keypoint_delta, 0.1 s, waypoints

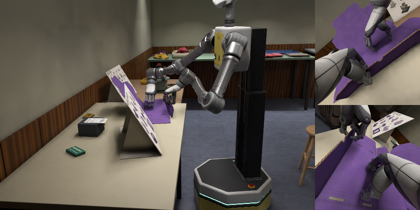R -53 581 2038, 0 100 0, -16 0 -99, 75, tips 11 6 133, 25 96 136, 6 97 135, -11 98 131. L 65 554 1929, -6 100 0, 100 6 0, 0, tips 19 -44 122, 19 -58 123, 7 -49 67, -11 -46 61. Base. Camera 1385, -1 28 96, 100 3 0

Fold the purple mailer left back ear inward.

R498501499500501496501501505t500500500i500500500m500500500r500500500 L498501499505501500496501500t501489495i502510494m500500500r500501500 B474495497
